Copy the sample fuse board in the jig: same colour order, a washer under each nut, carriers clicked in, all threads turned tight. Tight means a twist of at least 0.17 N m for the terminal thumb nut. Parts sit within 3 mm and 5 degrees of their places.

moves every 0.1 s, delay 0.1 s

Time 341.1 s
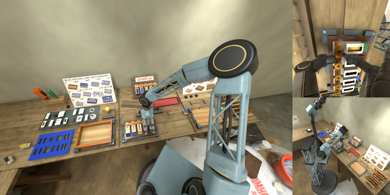C552 R502697341503599484519483403026t500474658i530625656m500523660r470624657e573543324 E535552

R531501504
R534501499
R522502508t500506499
R502504523t500506499
R485504518t500503500
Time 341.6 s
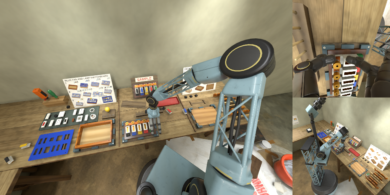C552 R513698345503599483519483403026t500473658i530625656m500523660r470624657e580543322 E535552

R476502501t500501500
R472499496t500499500
R470499500
R483498489m500495498
R500496474
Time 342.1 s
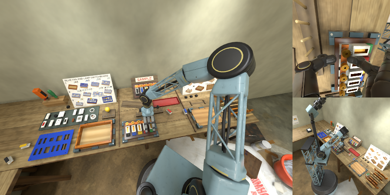C552 R500698347503598483519483403027t500474658i530625656m500525661r470624657e573547326 E535552

R516496480m500499500
R526499498
R531501504
R534501499
R521502508t500506499
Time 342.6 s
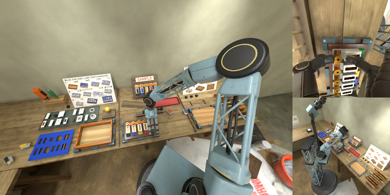C552 R510697342503599483519483403031t500469659i530625656m500523660r470624657e577542321 E535552

R502504523t500506498
R485505518t500503499
R476502501t500501500
R472499496t500499500
R469499502
